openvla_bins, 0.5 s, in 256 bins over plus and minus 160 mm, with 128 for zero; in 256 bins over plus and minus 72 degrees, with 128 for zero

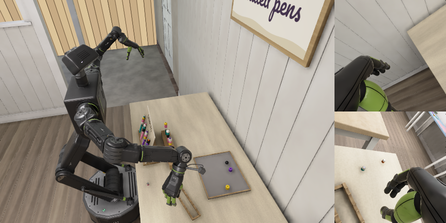R 38 406 1020, 4 78 62, -51 55 -66, 25, tips 15 27 124, 24 67 125, 6 67 125, -10 40 66, -22 39 60. L -241 -407 1652, 5 79 62, -96 21 -20, 96, tips 15 12 123, 21 -106 124, 4 -106 125, -13 -107 122, -28 -104 102. Base. Camera 1035, -5 -79 -62

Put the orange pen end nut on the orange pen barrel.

99 198 68 127 104 109 65 128 128 128 128 128 128 128 128 128 128 128 128 128 128 128 128 128 128 128 128 128 255 128 128 128 128 128 128 128 128 128 128 128 128 128 128 128 128 128 128
